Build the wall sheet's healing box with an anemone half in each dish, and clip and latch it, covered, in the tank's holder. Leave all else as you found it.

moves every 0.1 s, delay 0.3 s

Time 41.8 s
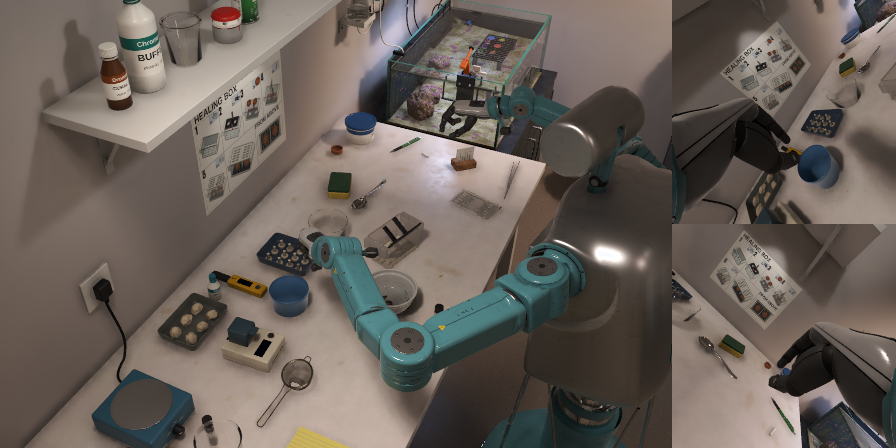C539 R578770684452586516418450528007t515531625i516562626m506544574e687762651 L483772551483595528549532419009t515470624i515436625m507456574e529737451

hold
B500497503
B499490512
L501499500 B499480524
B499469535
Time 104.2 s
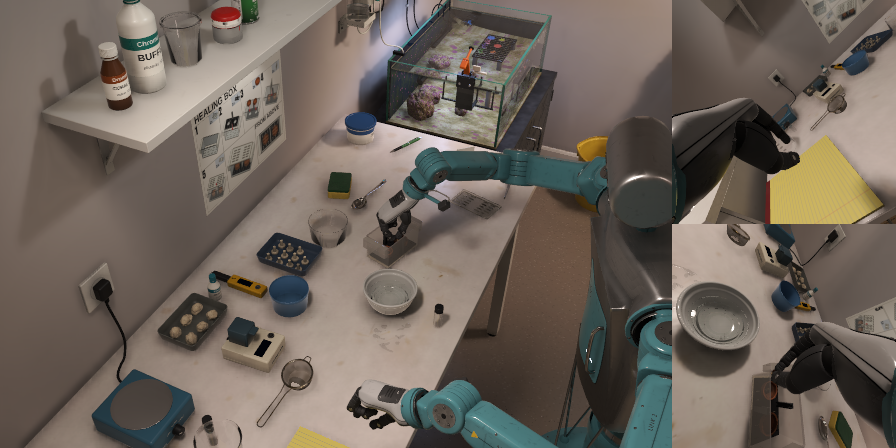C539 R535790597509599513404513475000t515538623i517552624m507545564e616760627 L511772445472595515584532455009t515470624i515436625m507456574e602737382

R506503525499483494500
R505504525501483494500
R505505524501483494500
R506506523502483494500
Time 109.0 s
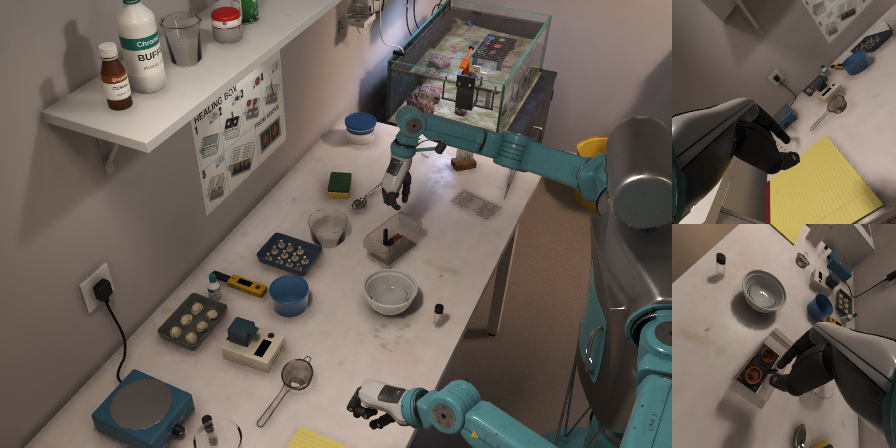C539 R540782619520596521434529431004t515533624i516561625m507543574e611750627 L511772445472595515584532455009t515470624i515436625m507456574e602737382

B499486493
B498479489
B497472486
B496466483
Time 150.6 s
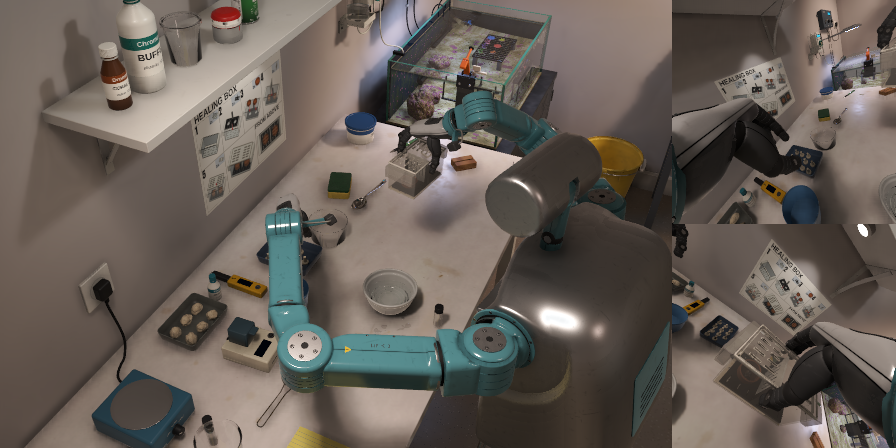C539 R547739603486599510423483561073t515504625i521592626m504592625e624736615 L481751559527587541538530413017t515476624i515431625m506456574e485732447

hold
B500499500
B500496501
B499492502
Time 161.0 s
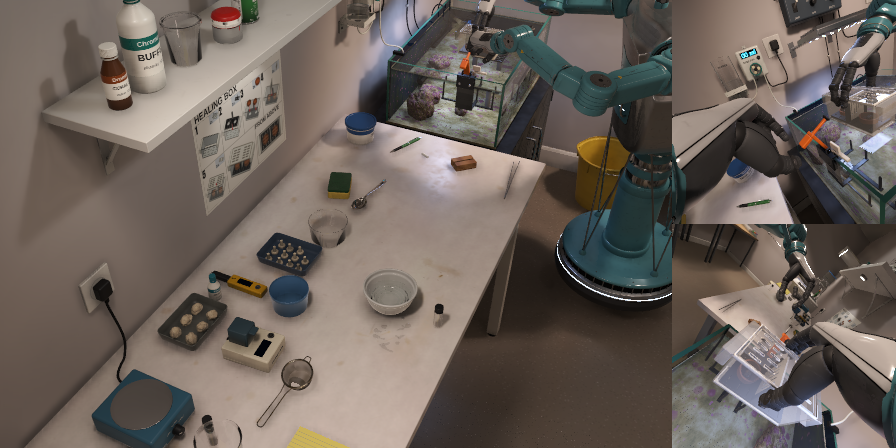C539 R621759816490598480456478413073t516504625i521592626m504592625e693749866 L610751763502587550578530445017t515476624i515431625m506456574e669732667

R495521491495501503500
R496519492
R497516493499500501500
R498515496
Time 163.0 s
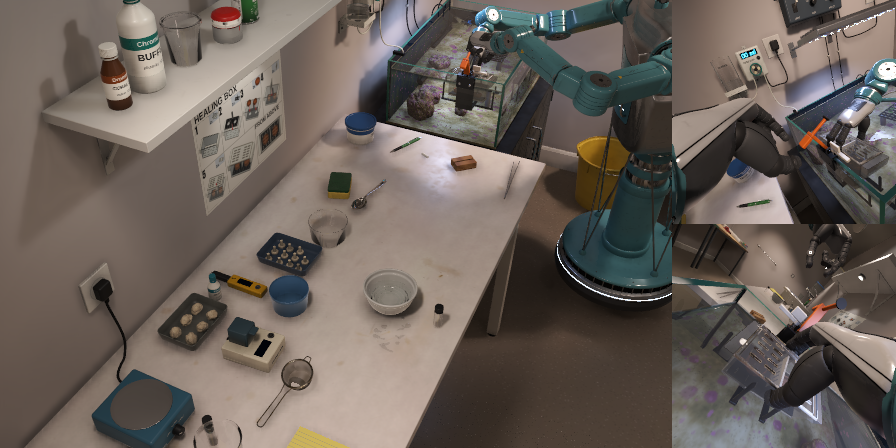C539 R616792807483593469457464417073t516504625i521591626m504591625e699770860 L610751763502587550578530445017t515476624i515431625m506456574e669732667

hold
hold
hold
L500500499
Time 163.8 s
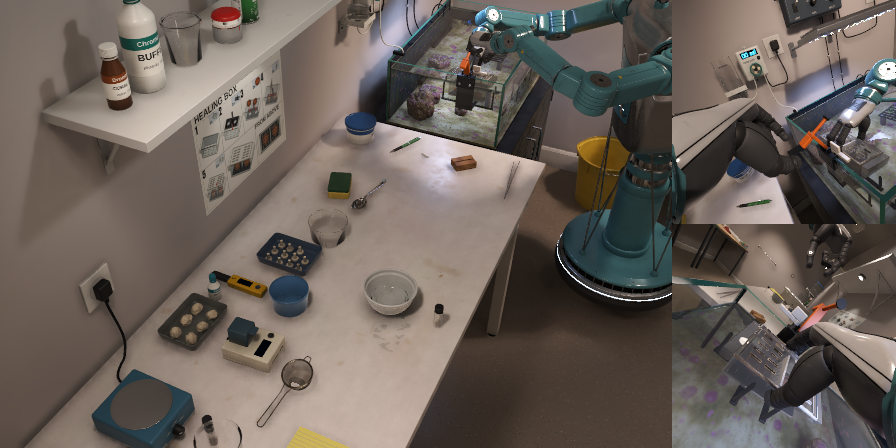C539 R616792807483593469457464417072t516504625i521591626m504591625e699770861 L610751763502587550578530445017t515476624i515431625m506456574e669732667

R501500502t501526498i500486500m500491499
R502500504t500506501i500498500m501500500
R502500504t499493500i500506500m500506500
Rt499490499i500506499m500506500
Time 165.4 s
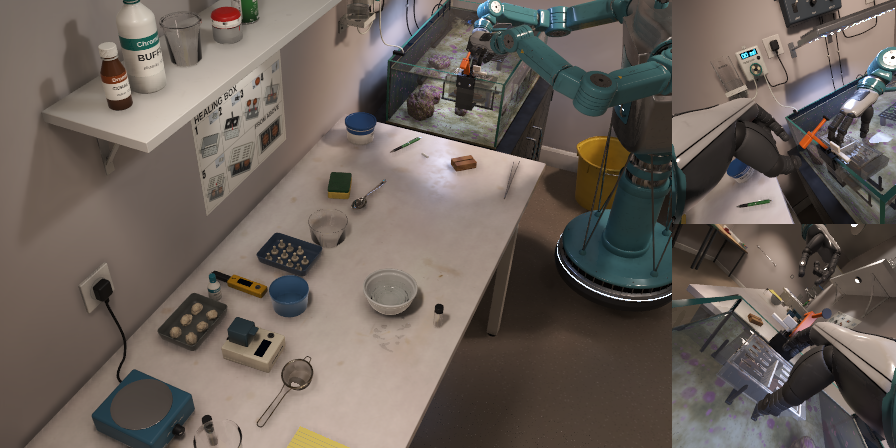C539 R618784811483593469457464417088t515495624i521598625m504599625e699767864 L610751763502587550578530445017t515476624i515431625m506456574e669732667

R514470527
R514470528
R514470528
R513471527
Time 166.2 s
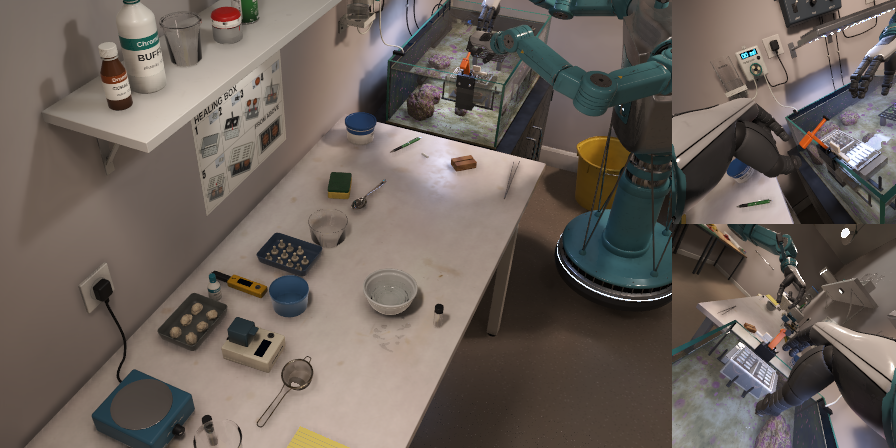C539 R629760832483593469458464417088t515495624i521598625m504599625e706757877 L610751763502587550578530445017t515476624i515431625m506456574e669732667

R500500500
hold
hold
L494504506500498495500
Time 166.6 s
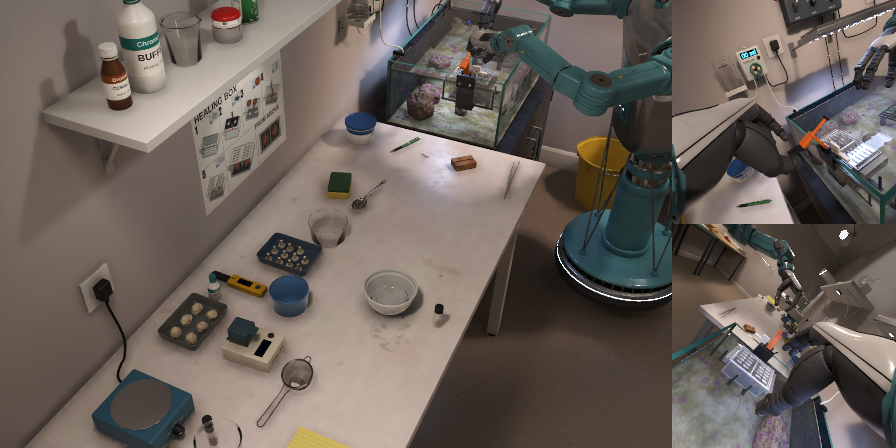C539 R630757834483593469457464417088t515495624i521598625m504599625e707755878 L610751763502587550578530445017t515476624i515431625m506456574e669732667

L488509512500497490500
L484513517500496486500
L481515519500495484500
L481516520500494484500
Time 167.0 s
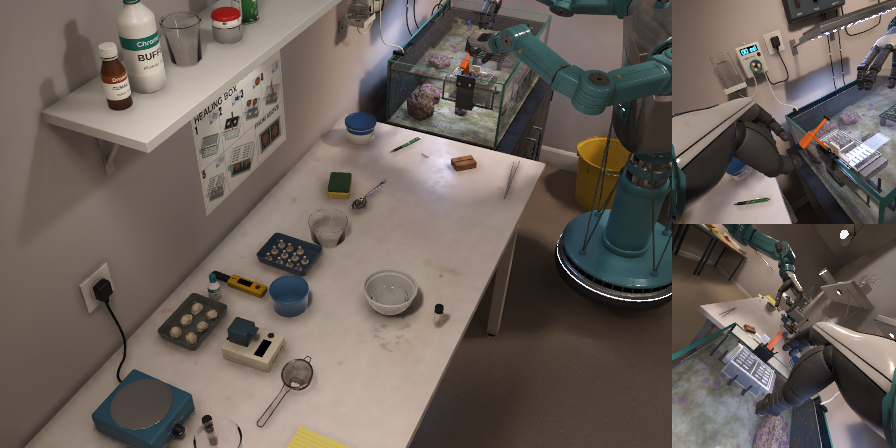C539 R630757834483593469458464417088t515495624i521598625m504599625e707755878 L608753765507586550581524446017t515476624i515431625m506456574e667732671

L484516519500495486500
L491516516500496491500
L497516513500498495500
L502516511
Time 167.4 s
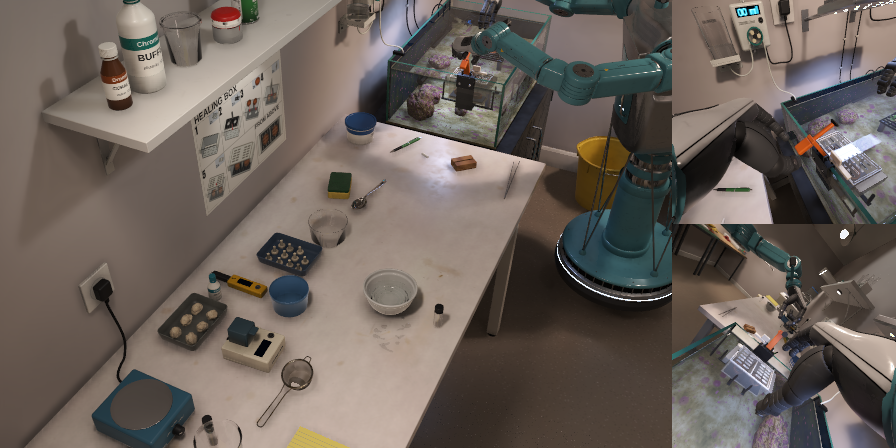C539 R630757834483593469457465417088t515495624i521598625m504599625e707755878 L601759774524583551588504452017t515476624i515431625m506456574e662733687

L504515510
L504512507
L502508505
L501504502
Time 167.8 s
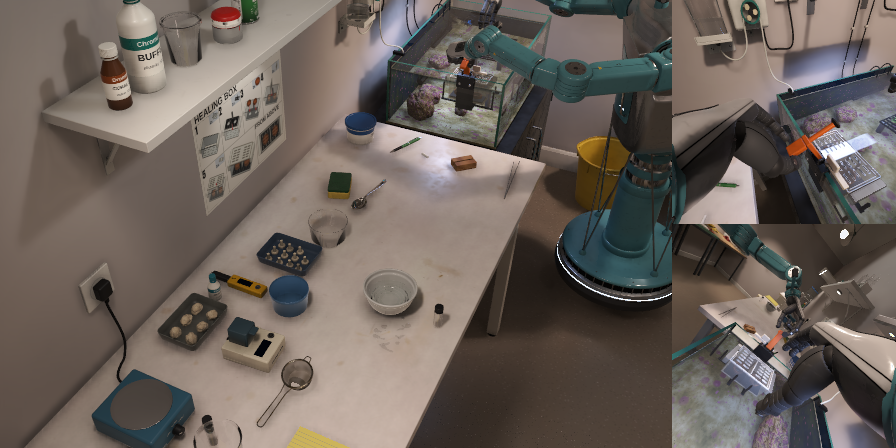C539 R630757834483593469458464417088t515495624i521598625m504599625e707755878 L601765778527582551589500454017t515476624i515431625m506456574e661736691

hold
L500500500
hold
hold
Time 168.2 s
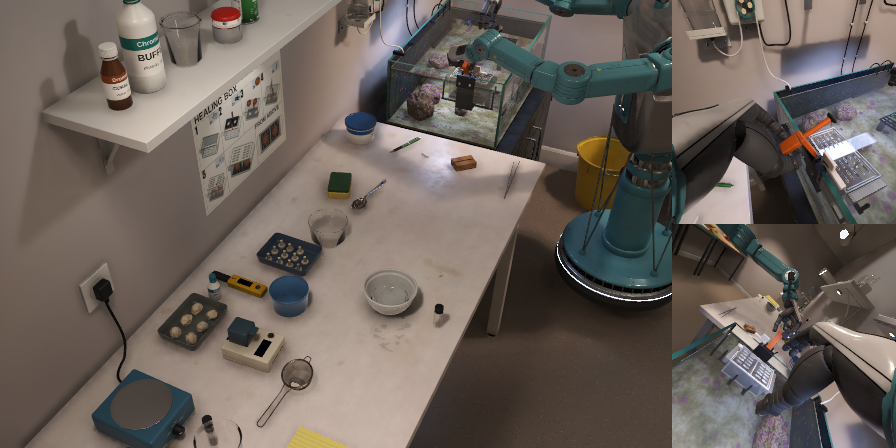C539 R630757834483593469458464417088t515495624i521598625m504599625e707755878 L602768780527582551589500454017t515476624i515431625m506456574e661737692

Lt500495500i500504500
hold
Lt500495500i500504500
Lt500496500i500505500
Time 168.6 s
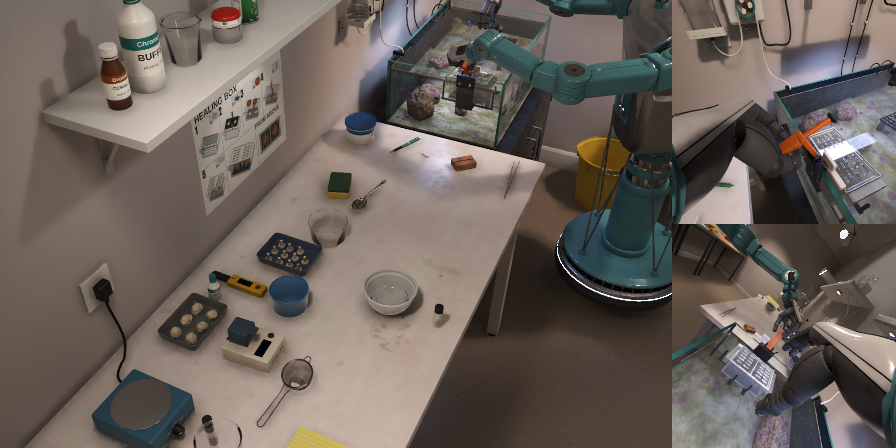C539 R630757834483593469458464417088t515495624i521598625m504599625e707755878 L602768780526582551589500454017t515476624i515431625m506456574e661737692

Lt500496500
Lt500496500i500505500
Lt500499500i500502500
Lt500496498i500505498m500500498
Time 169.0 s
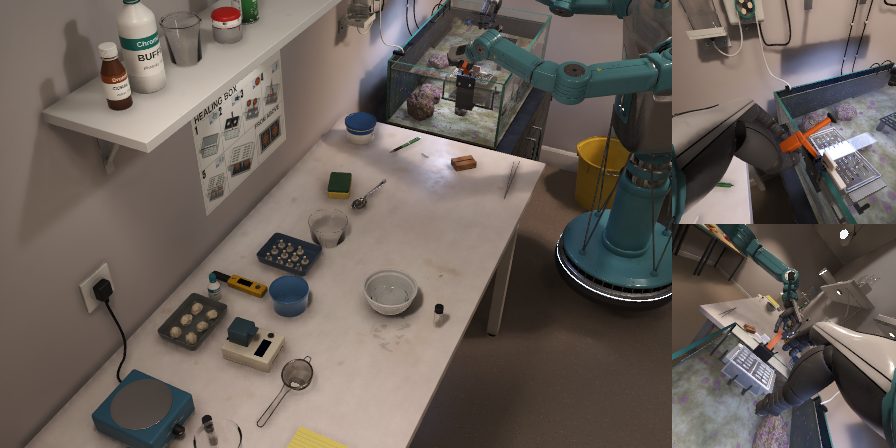C539 R630757834483593469458464417088t515495624i521598625m504599625e707755878 L602768780526582551589500454008t515470624i516437625m506456574e661737692

L501500501i501505498m500500497
L501498502t500494498i501507498m500500497
L502495504i501506499m500500497
L504493507m500500497e499492502
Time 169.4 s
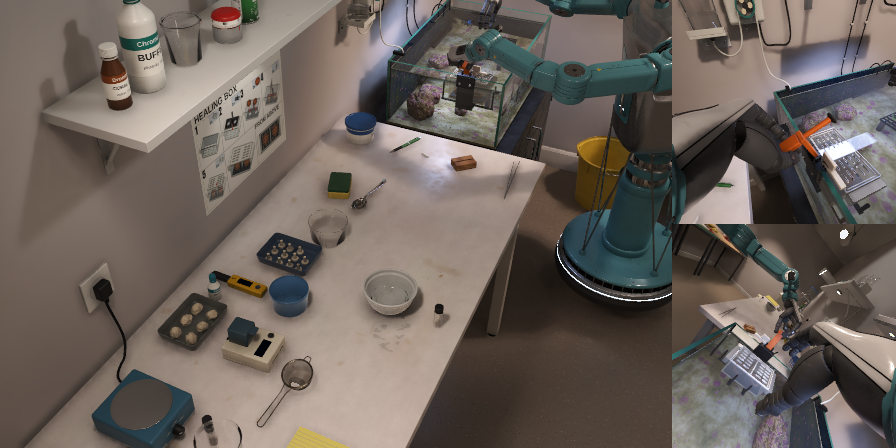C539 R630758834483593469457464417088t515495624i521598625m504599625e707755878 L602768780527582551589500454006t515469624i515439625m506456572e661737692

L506492510m500500497
L507491514t501495500i501505499m500500497
L509492518t501496500
L510494520m500500499
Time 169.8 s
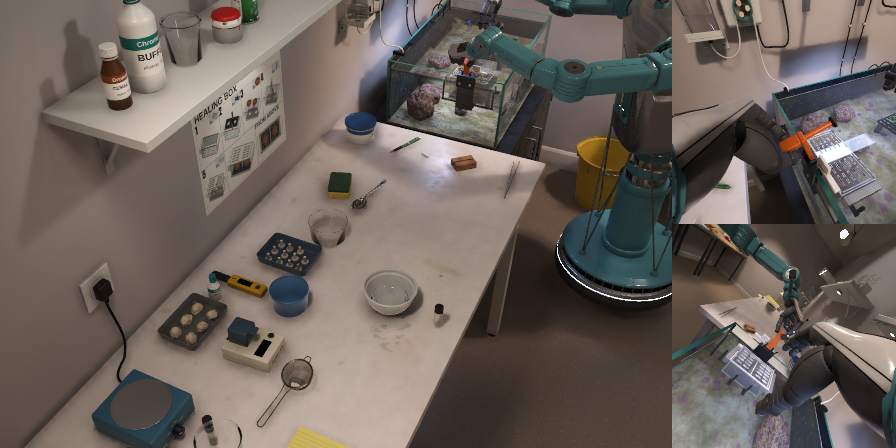C539 R630758834483593469458464417088t515495624i521598625m504599625e707755878 L604766783526582551589500454006t515468624i516439626m506456569e661735693

L511498522m500500501
L512501523
L512505523t501495499
L510508521i501506498m500500499
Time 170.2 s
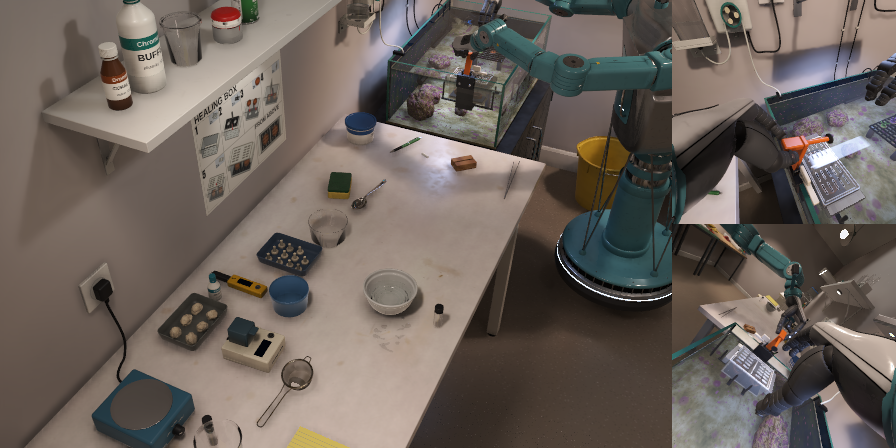C539 R630757834483593469458464417088t515495624i521598625m504599625e707755878 L607764790527582551589500454006t515468624i516439626m507456567e660734696

L509511519
L508513516
L507514512e500503507
L506512509
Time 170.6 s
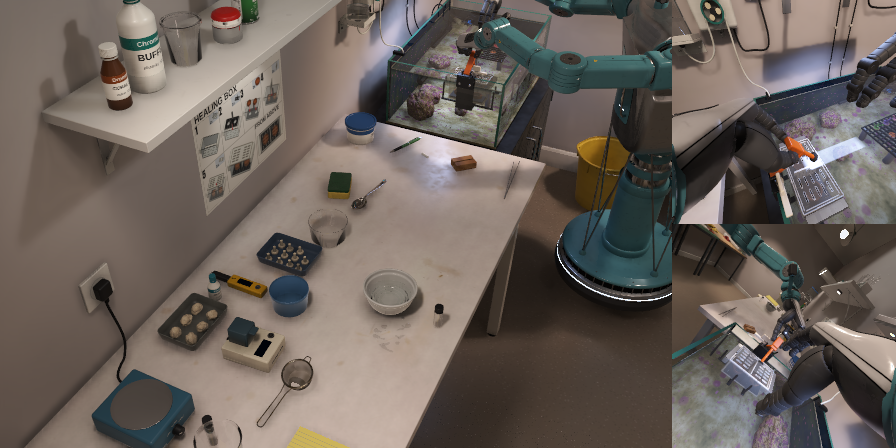C539 R630757834483593469458464417088t515495624i521598625m504599625e707755878 L612768800526582551589500454006t513469625i516439626m507456567e660735702

L504510507500500500500
L503508505t504494498
L502505504
hold
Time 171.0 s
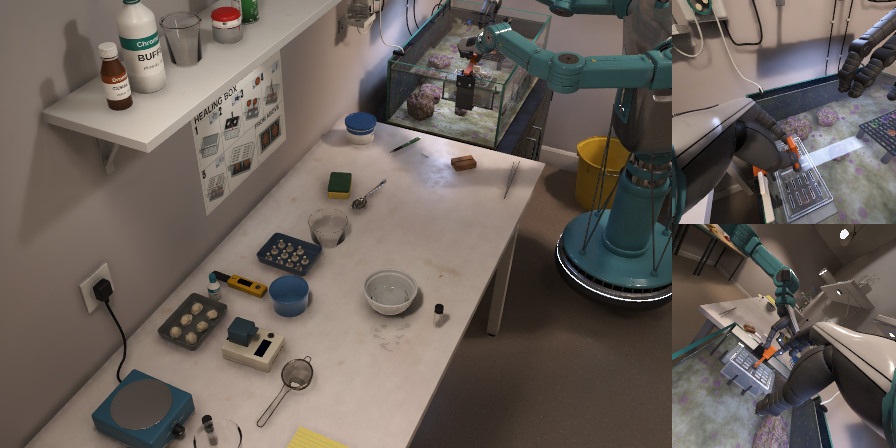C539 R630757834483593469458464417088t515495624i521598625m504599625e707755878 L614773803526582551589500454007t513469625i516438626m507456567e660736705

hold
hold
hold
hold
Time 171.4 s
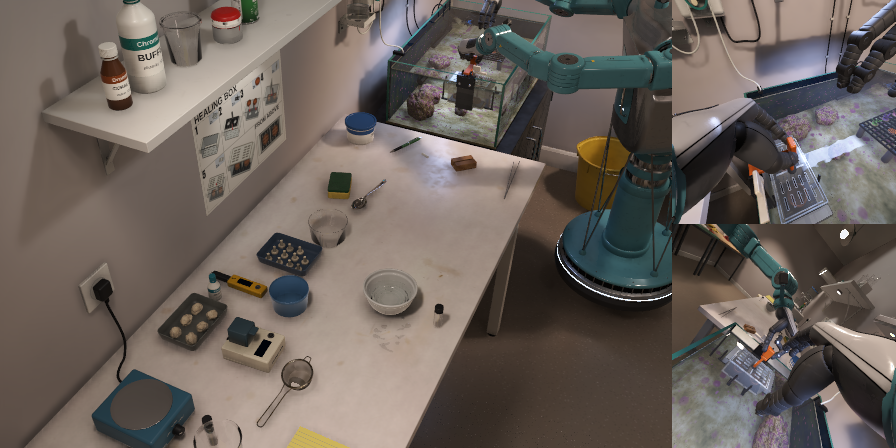C539 R630757834483593469457464417088t515495624i521598625m504599625e707755878 L614774804526582551589500454007t514469624i516439626m507456567e660737705

hold
L502502502t502497499i500503499
Lt500499500i500501500
Lt500501500i500499500
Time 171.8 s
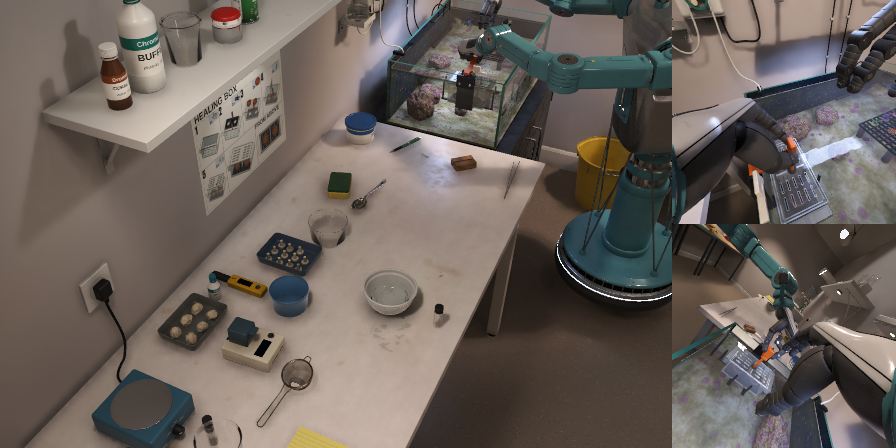C539 R630757834483593469458464417088t515495624i521598625m504599625e707755878 L614774804526582551589500454007t514469624i516439626m507456567e660737705

L501501501t500502500i500498500
Lt500503500i500498500
Lt500503500i500498500
Lt500501500
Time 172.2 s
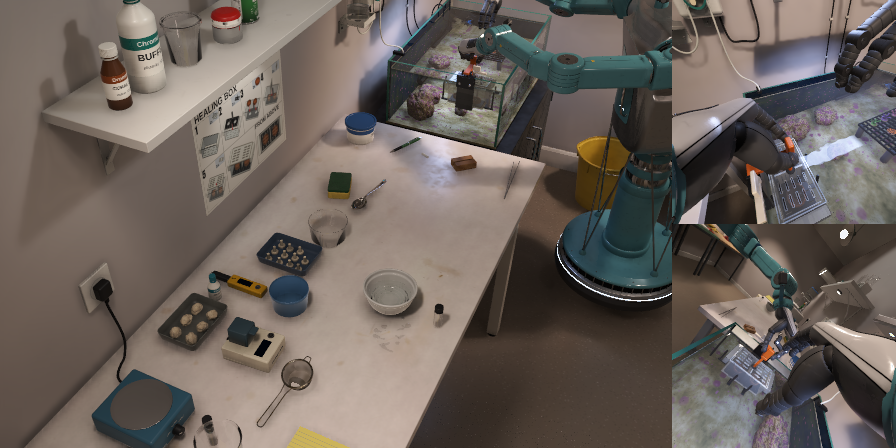C539 R630758834483593469457464417088t515495624i521598625m504599625e707755878 L615774804526582551589500454009t514471624i515437626m507456567e660737705

Lt501500500i500498500m500500502
L499496498t501504500i500495500m500501503
L498489496t501509500i500490499m500502504
L498483495500500501500t501510500i500491499m500501504
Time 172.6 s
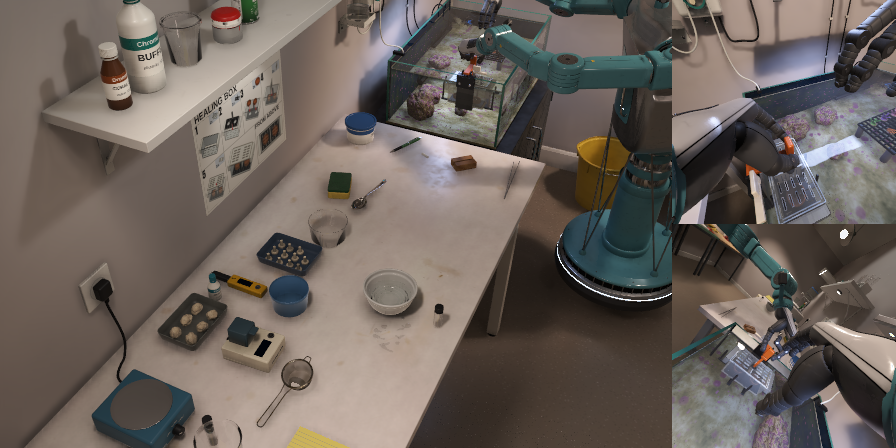C539 R630757834483593469457464417088t515495624i521598625m504599625e707755878 L615774804526582551589500454012t514473624i516435626m507456567e660737705

L498480494500500502500i500494500m500499504
L498481492499501505500
L500487490497503510500t500501500
L501492489496504515500
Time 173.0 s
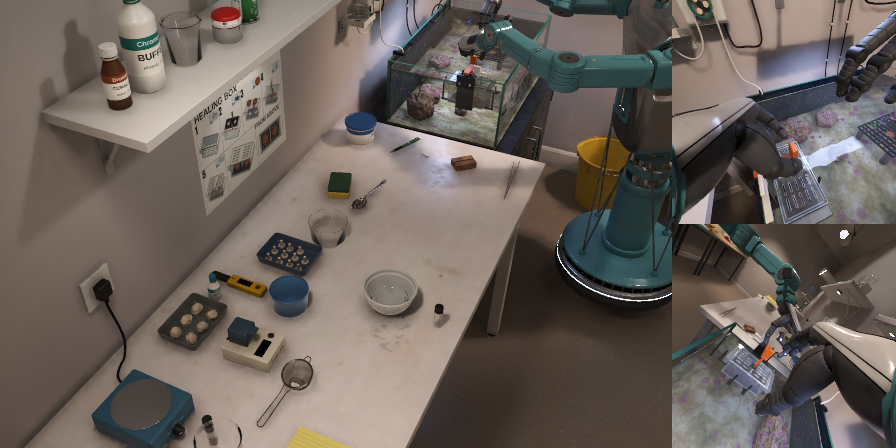C539 R630757834483593469458464417088t515495624i521598625m504599625e707755878 L614768802525582551589501454026t515482624i516425625m507457572e660734703

L502496488496504517500e501490482
L503498488496504518500
L503498488496504518500
L503498488496504518500
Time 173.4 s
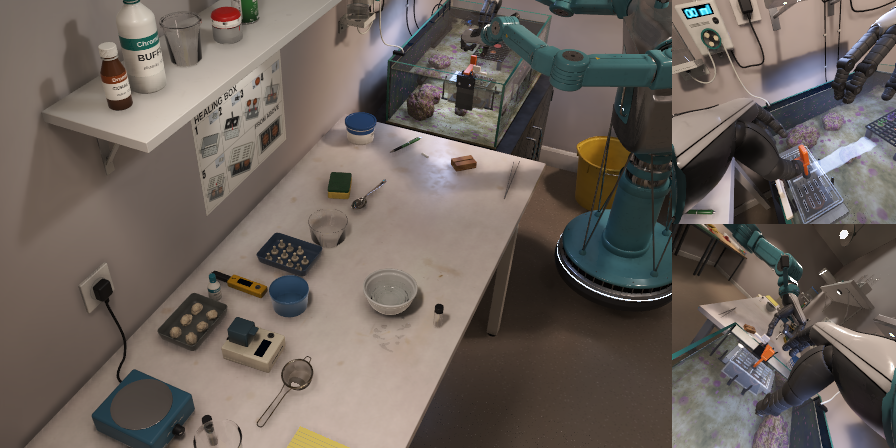C539 R630758834483593469458464417088t515495624i521598625m504599625e707755878 L613764797510588546585516450028t515483624i516424625m507456574e660730697

L503498488495504518500
L503499488495504518500
L503499489496504518500
L502502490496504516500
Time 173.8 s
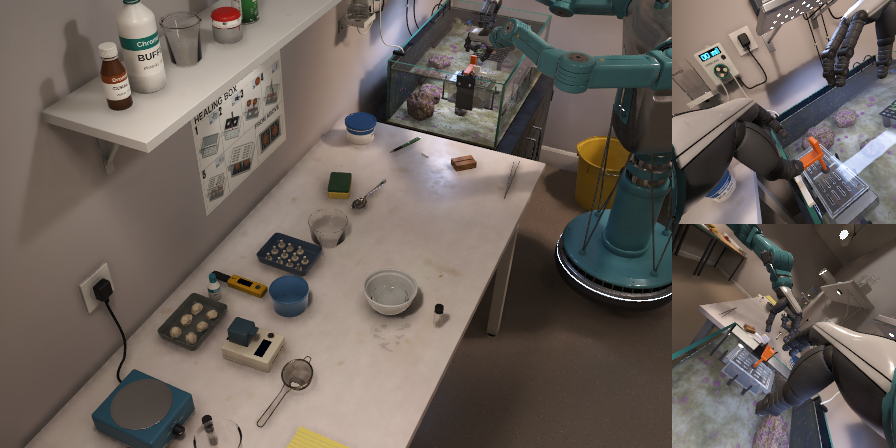C539 R630757834483593469458464417088t515495624i521598625m504599625e707755878 L614763793491591541576533444028t515483624i516424625m507456574e661729691

L502506492497503513500
L502513495498502508500
L500519497
L500519499
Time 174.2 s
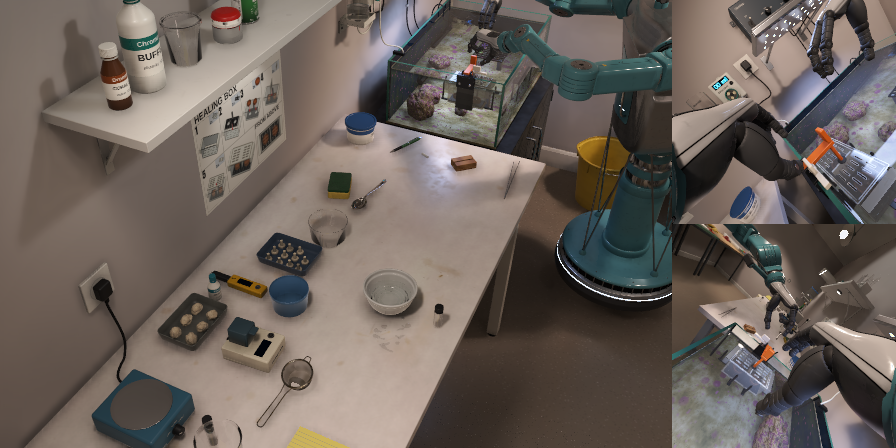C539 R630757834483593469458464417088t515495624i521598625m504599625e707755878 L614764788469587537561549437028t515483624i516424625m507456574e662732684

L500515500500500500500e501507499
L500508500
hold
L500501500
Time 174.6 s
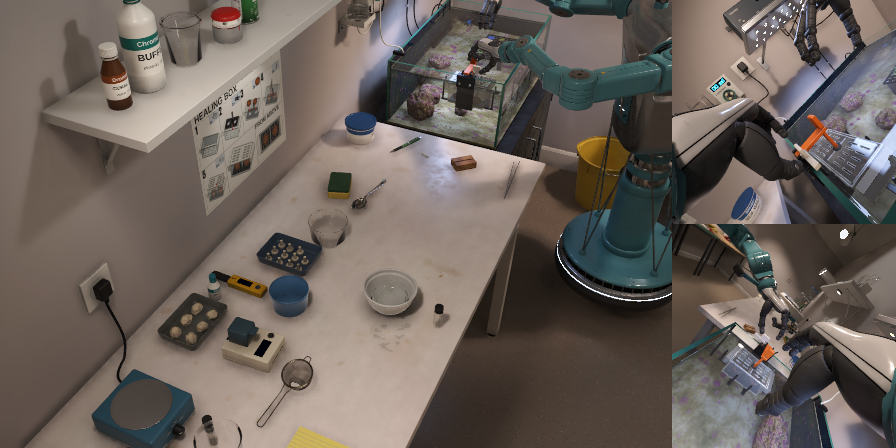C539 R630758834483593469457464417088t515495624i521598625m504599625e707755878 L614770787466587537559550437028t515483624i516424625m507456574e663737683

hold
hold
hold
L501500501
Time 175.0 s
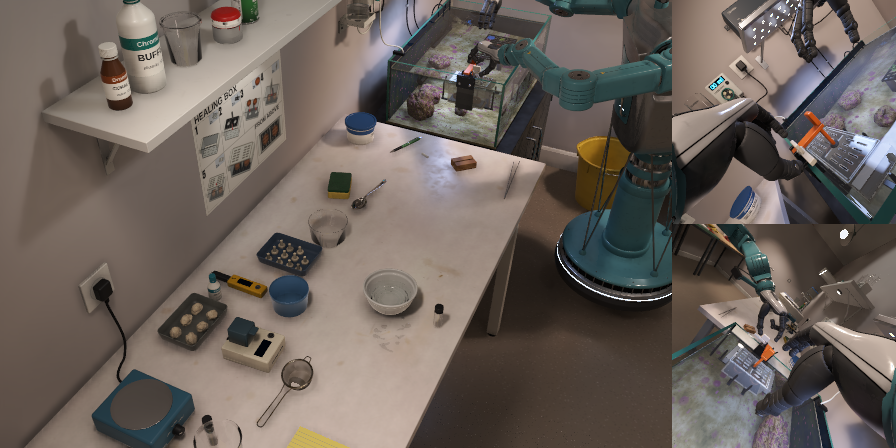C539 R630758834483593469457464417088t515495624i521598625m504599625e707755878 L614772787466587537559550437028t515483624i516424625m507456574e663738683

L502500502
L504500504
L505500505
L506500508
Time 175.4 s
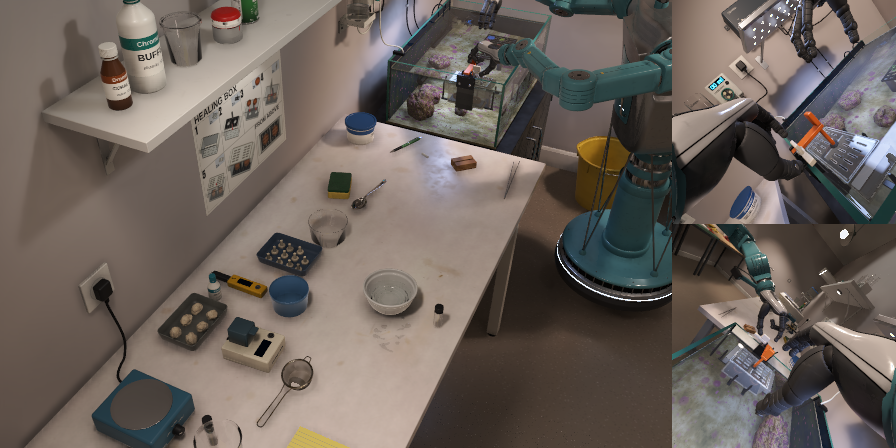C539 R630757834483593469458464417088t515495624i521598625m504599625e707755878 L614772787466587537559550437028t515483624i516424625m507456574e663738683

L507500510
L506500513
L504500516
L500500516t501500501
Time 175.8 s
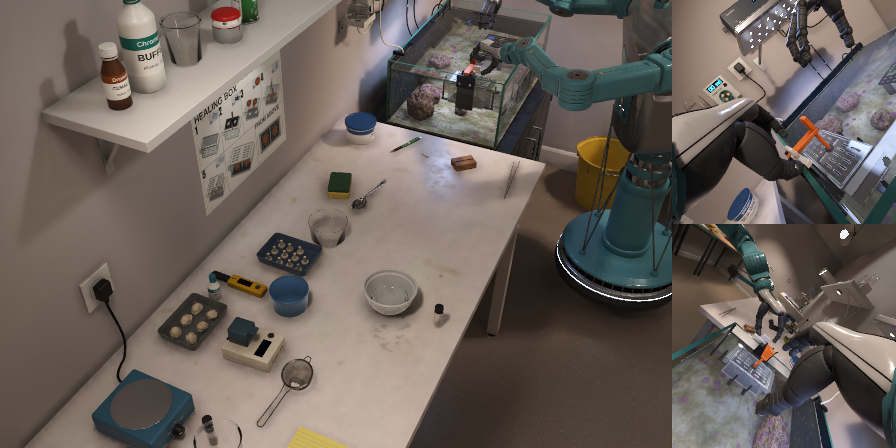C539 R630757834483593469458464417088t515495624i521598625m504599625e707755878 L617772790466587537559550437028t514483624i516424625m507456574e662739685

L496500516
L493500515
L491500513t502499500
L489500509
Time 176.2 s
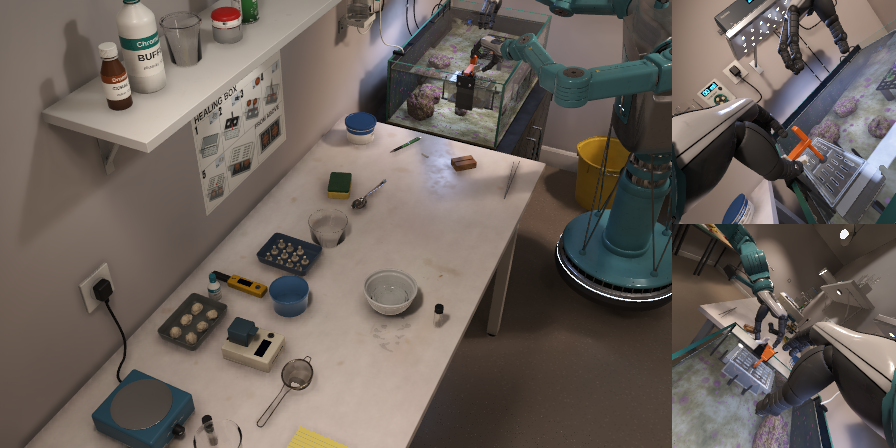C539 R630757834483593469457464417088t515495624i521598625m504599625e707755878 L617772796466587537559550437028t514483625i516424625m507456574e661739690

L489500507t501498500
L490500504t500498499
L491500502e499495505
L493499501500500501500
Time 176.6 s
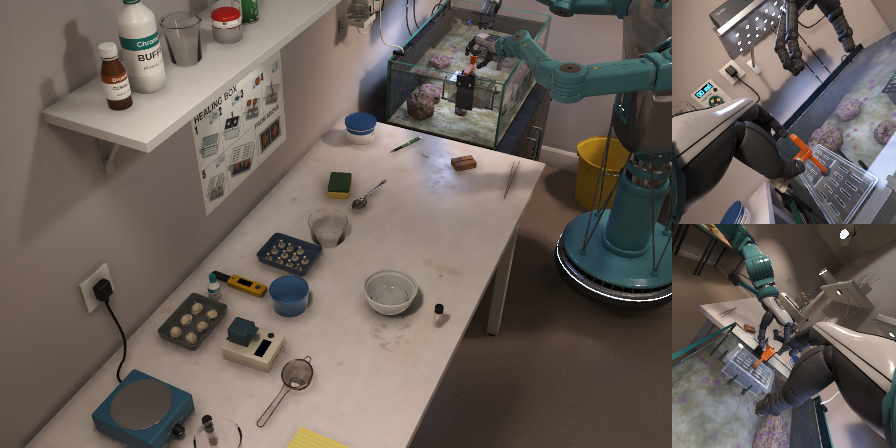C539 R630757834483593469457464417088t515495624i521598625m504599625e707755878 L613772801466587537559550436028t516483625i516424625m507456574e660739696

L496499500t499499500
L497500500
Lt497496500
hold
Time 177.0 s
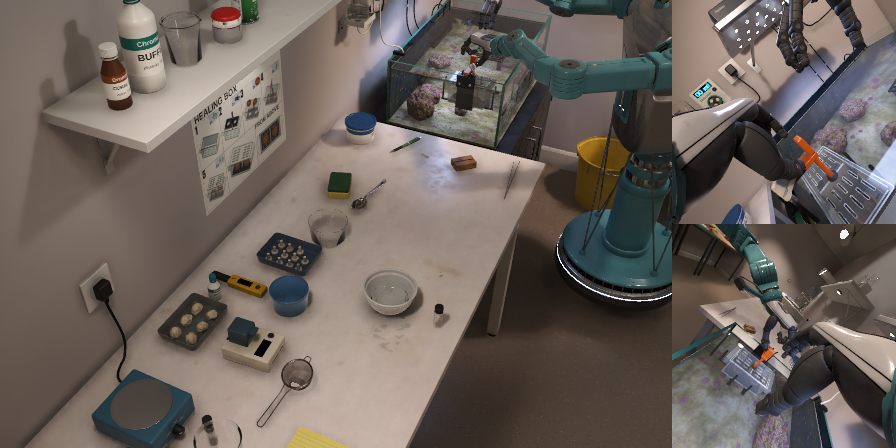C539 R630757834483593469458464417088t515495624i521598625m504599625e707755878 L611772802466587537559550436030t517485624i516424625m507456574e660738698

Lt496494499
hold
Lt496493499
Lt495493499
